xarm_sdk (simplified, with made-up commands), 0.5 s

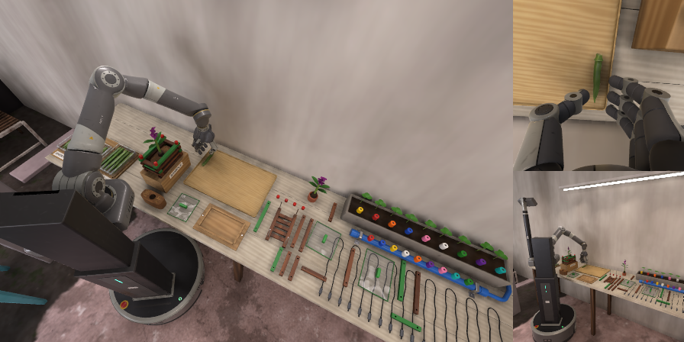R 493 -386 89, 0 0 -100, 50 86 0, 30, tips 0 -28 176, 30 26 178, 0 26 178, -30 26 178. Base. Camera -421 -517 1139, 57 -11 -81, -10 -99 6
arm.set_servo_cartesian([493.4, -385.6, 88.9, 179.8, 0.0, 149.7])
arm.set_gripper_position(170)
arm.move_thumb(0.0, -28.1, 175.8)
arm.move_index(30.3, 26.0, 178.1)
arm.move_middle(0.0, 25.6, 178.1)
arm.move_ring(-30.3, 25.9, 177.8)
base.move(0.0, 0.0, 0.0)

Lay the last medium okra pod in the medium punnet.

arm.set_servo_cartesian([475.7, -396.0, 71.1, 179.9, -0.1, 147.5])
arm.set_gripper_position(171)
arm.move_thumb(0.0, -27.7, 175.8)
arm.move_index(30.3, 26.1, 178.0)
arm.move_middle(0.0, 25.8, 178.1)
arm.move_ring(-30.3, 26.0, 177.8)
